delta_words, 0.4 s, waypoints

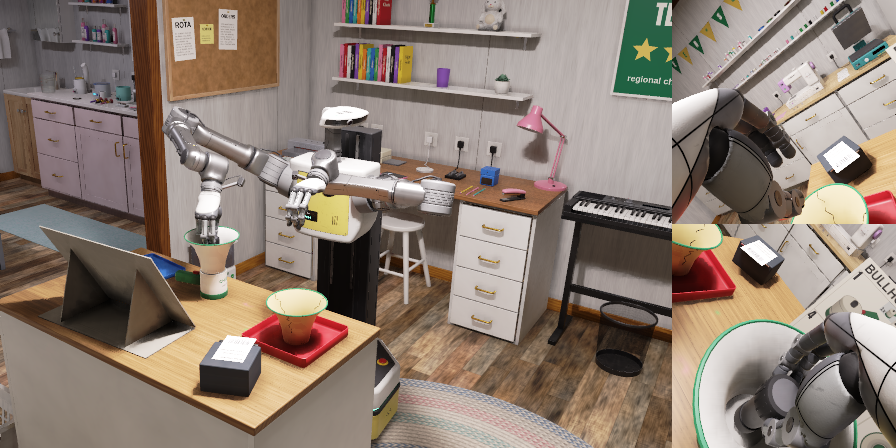R -354 700 1800, 0 100 0, -8 0 -100, 39, tips 14 22 134, 26 77 135, 7 77 135, -11 43 71. L -92 583 1652, -15 87 -47, 27 50 83, 32, tips 15 -26 134, 25 -75 135, 7 -75 135, -11 -76 131. Base. Camera 881, 1 33 94, 100 -3 0

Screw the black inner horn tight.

R right 1 down 5 tipaway 0 close 19t503532491i498485497m499486496r500500497 L right 0 open 1t500501500i500500499r500500500 B500500500
